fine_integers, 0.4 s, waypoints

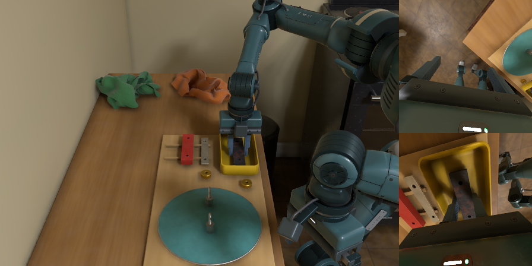R 352 -324 28, 0 0 -100, -89 45 -1, 31. L 514 174 193, 0 0 -100, 0 -100 0, 110. Base. Camera 874 495 752, -36 -74 -57, -90 44 -1
35244,-32438,2751,-16506,26699,-79,3111,51351,17431,19279,31410,9,-1,11000,0,0,0

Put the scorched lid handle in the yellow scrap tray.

35158,-32458,2808,-16427,26757,-154,4211,51365,17430,19283,31412,11,-5,11000,-18,-17,-3
